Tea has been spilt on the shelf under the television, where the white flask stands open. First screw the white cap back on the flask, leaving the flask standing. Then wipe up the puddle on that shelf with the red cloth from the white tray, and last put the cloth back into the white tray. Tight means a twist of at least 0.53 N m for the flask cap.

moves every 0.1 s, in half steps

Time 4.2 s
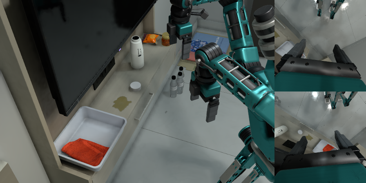C544 R527689505500600500537500407094e579657552 L540697436500600500536500407094e584656379

hold
R498508504498504500500
R493522510494510498500
R487542517486524497500
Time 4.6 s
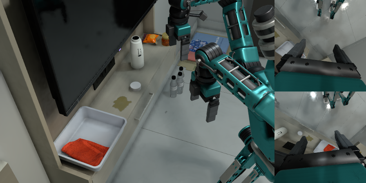C544 R526693507501600497531497405094e579659553 L540697436500600500536500407094e584656379

R480562525478540498500
R476570526474552502500e514564555
R476566526474556506500e527566550
R476560524473558508500e535564545
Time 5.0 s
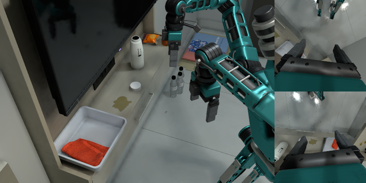C544 R521708512493597477493477403094e582672564 L540697436500600500536500407094e584656379

R476556522473560508500e546552535
R476552522471560508500e555534522
R478550523471558508500e561520510
R478548523472560506500
